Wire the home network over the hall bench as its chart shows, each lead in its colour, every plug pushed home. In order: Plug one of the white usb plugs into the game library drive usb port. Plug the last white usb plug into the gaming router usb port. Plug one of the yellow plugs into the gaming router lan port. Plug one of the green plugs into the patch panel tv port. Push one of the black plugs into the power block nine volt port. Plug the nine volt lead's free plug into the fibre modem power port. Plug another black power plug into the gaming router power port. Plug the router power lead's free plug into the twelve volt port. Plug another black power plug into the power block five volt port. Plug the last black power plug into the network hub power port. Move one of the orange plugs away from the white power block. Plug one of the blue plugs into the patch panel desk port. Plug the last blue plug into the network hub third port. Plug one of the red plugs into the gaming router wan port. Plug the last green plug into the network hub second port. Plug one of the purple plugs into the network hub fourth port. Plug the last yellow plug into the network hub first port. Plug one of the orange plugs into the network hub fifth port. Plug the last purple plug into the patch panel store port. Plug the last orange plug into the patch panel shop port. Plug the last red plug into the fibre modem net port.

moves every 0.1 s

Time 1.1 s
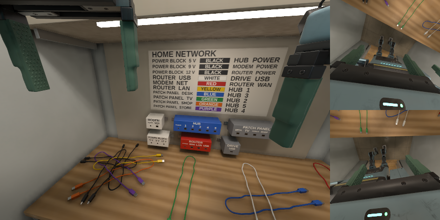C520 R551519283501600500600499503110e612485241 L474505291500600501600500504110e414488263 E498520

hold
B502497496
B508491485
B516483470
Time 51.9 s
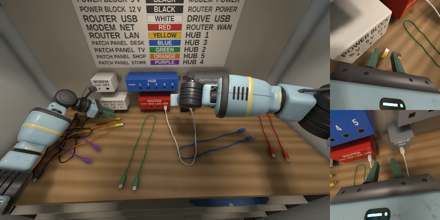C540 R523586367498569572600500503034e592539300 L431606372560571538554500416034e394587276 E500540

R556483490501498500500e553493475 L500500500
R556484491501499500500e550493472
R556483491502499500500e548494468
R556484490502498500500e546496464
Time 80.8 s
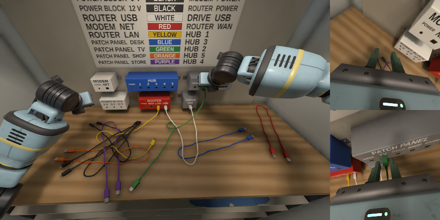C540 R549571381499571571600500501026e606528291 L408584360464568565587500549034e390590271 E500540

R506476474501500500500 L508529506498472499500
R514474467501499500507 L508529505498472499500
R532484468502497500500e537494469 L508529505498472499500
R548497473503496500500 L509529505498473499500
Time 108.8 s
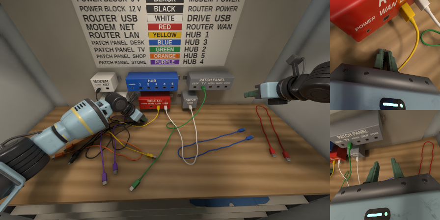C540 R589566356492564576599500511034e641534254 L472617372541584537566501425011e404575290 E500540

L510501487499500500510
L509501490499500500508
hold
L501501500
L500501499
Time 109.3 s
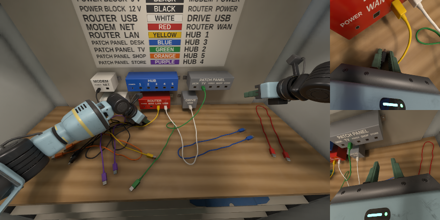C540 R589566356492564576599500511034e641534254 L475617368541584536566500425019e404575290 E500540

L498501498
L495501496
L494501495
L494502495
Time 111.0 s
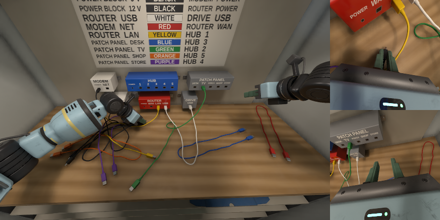C540 R588566356492564576599500511034e641534254 L470611364540584536566500425011e398574287 E500540

L481457484e476480492
L478452481500500499500e474479490
L478449481501498499500
L487454487502490498500
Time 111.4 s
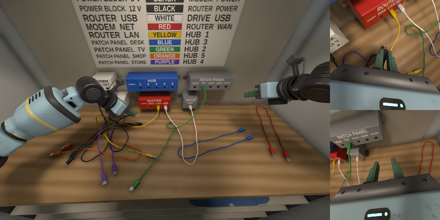C540 R589566356492564576599500511034e641534254 L461591356540583539569501428011e388565283 E500540

L498462495504482496500
L509480503506475494500
L516497509508471494500
L519509510509470495500
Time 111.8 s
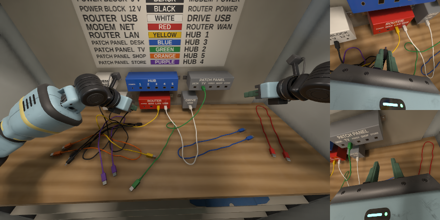C540 R589566356492564576599500511034e641534254 L465585358527575560591500458011e388564283 E500540

L518513510509471496500
L516520510509473497500
L513525511508475499500
L509528516506482500500e527516508
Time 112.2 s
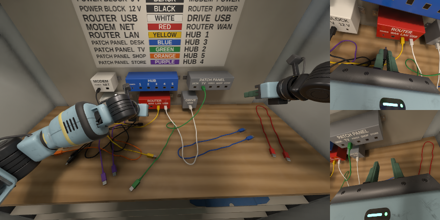C540 R589566356492564576599500511034e641534254 L472593362504566575600500495011e401573289 E500540

L505527521503490500500
L501522523501496500500
L500518521
L500512516
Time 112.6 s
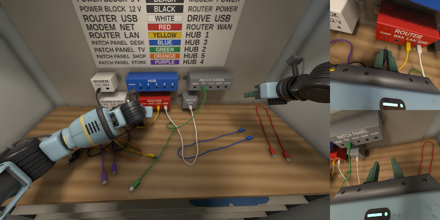C540 R589566356492564576599500511034e641534254 L472602372499565576600501501011e408576291 E500540

L500509511
L500505506
hold
hold
hold
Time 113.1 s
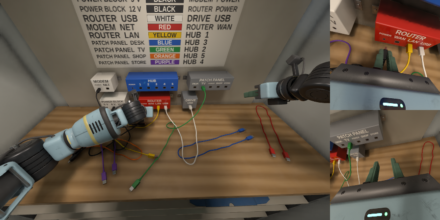C540 R589566356492564576599500511034e641534254 L472604374499564577600501500011e409577291 E500540

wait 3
L499499501
L498499503501499499500
L498499505
L497500505
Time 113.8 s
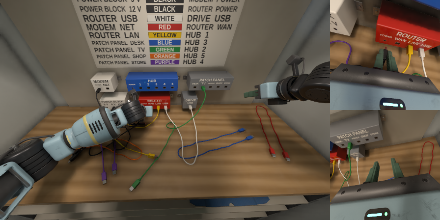C540 R589566356492564576599500511034e641534254 L472604375499564577600500501011e409577291 E500540

L497499504
L497499504
L498499505
L498499505
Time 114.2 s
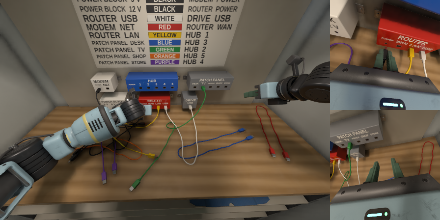C540 R589566356492564576599500511034e641534254 L470603377499564577600500501011e409577291 E500540

L499499505
L499500505
L500500505
L500500505
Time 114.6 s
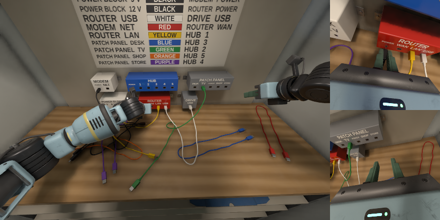C540 R589566356492564576599500511034e641534254 L470603379499564577600500501011e409576292 E500540

L500500506
L500500506
L500500507
L500500508
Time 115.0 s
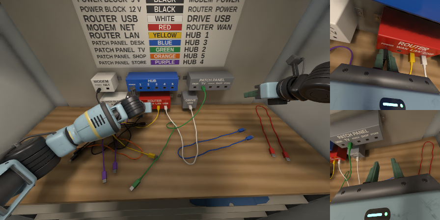C540 R589566356492564576599500511034e641534254 L470603381499564577600500501011e411576292 E500540

L500500509
L500501510
L500501512e503496503
L500501501500500500500
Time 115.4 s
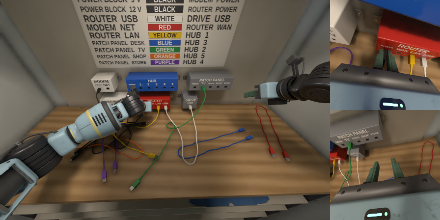C540 R589566356492564576599500511034e641535255 L470603383499564576600500502011e411575293 E500540

hold
hold
hold
hold
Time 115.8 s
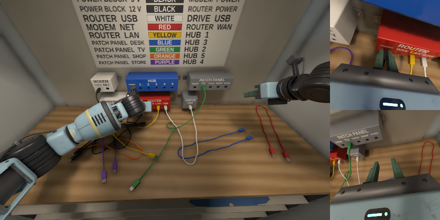C540 R589566356492564576599500511034e641534254 L470603382499564576600500502011e411575293 E500540

hold
L500500501
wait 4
L500500500
hold
hold
hold
L500500500500500500512
hold
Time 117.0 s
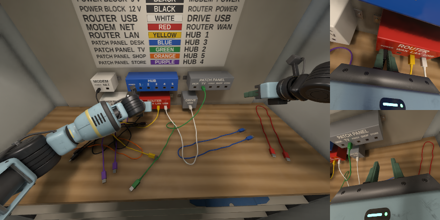C540 R589566356492564576599500511034e641534254 L470603382499564576600500502012e411575293 E500540

hold
hold
L500498498
L500492493501500500500
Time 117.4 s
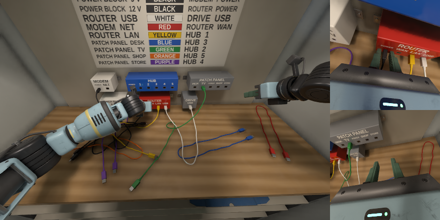C540 R589566356492564576599500511034e641534254 L470603382499564576600500501023e411575293 E500540

L500484486
L500477477500501500500
L499473473499505500500
L496478474496516500500
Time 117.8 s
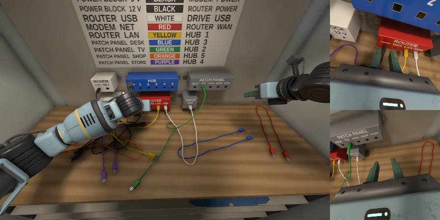C540 R589566356492564576599500511034e641534254 L470594373501564577600500498023e405573291 E500540

L493485478493526501497e464483487
L491490481492530502500e465481486
L491493483492532503500
L491497486492533504500
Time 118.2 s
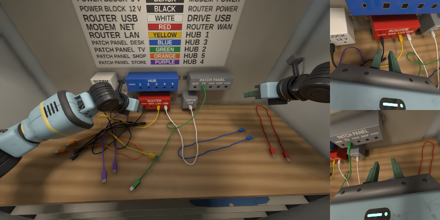C540 R589566356492564576599500511034e641534254 L467589364528573562591500458020e391566285 E500540

L489501491494533504500
L487508496495533504500
L486512501496533505500
L486514503497533505500
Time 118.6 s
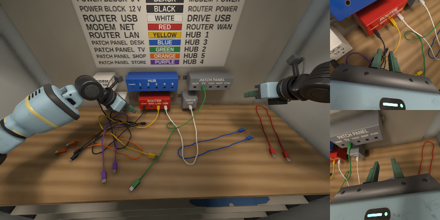C540 R589566356492564576599500511034e641534254 L461592362547580536561500421020e388563284 E500540

L489517502498532505503
L496524502499528504500
L504529502500522502503
L509529501500514501500
